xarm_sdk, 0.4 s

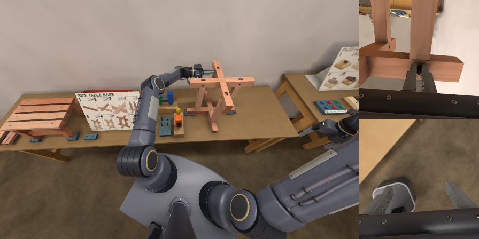R 483 -485 311, 0 0 -100, -21 -98 0, 98. L 766 101 320, 43 -90 0, 90 43 1, 9. Base. Camera 36 26 857, 47 20 -86, 40 -92 0
right.set_servo_cartesian([483.4, -485.2, 311.0, -179.8, -0.1, -12.4])
right.set_gripper_position(754)
left.set_servo_cartesian([765.8, 100.8, 319.9, 93.3, 89.7, 29.0])
left.set_gripper_position(67)
base.move(0.0, 0.0, 0.0)

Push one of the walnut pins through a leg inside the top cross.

right.set_servo_cartesian([483.4, -485.1, 311.0, -179.8, -0.1, -12.4])
left.set_servo_cartesian([765.9, 100.9, 319.9, 33.0, 89.5, -31.3])
left.set_gripper_position(183)
base.move(0.0, 0.1, 0.0)
